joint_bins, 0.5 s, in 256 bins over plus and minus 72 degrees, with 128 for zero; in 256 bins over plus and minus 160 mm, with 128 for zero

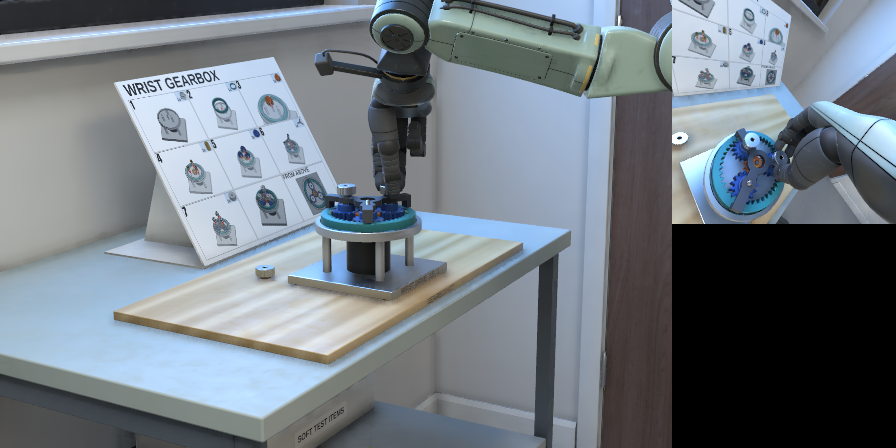R joints -32 -4 108 -39 -99 79, 463 92 144, 1 -2 -100, 57 -82 2, 20, tips 15 36 148, 32 75 150, 8 75 150, -13 51 67. Torso joints 820. Camera -422 1288 451, 62 -75 -24, -78 -63 -2

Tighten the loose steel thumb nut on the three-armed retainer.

128 128 128 128 128 128 65 131 124 128 127 132 128 128 132 128 128 126 137 128
